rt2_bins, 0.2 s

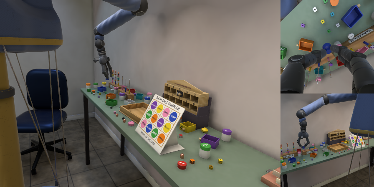R 716 47 160, 18 -15 -97, 90 44 9, 21, tips 0 -13 173, 15 17 177, -15 44 180. Base. Camera -453 -1041 442, 81 53 -26, 55 -83 4

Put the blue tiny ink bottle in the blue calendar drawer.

0 142 163 120 128 128 128 245 128 128 128 128 128 128 128 128 128 128 128 128
